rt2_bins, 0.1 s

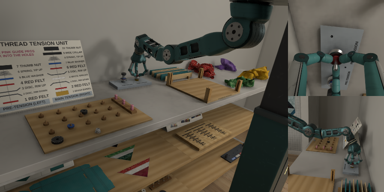R 723 -77 51, 2 -2 -100, -88 47 -3, 18, tips 0 -18 137, 15 9 136, -15 9 136. Base. Camera -267 725 431, 69 -62 -37, -63 -77 9

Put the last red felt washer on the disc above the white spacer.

0 128 128 127 128 128 128 249 128 128 128 128 128 128 128 128 128 128 128 128
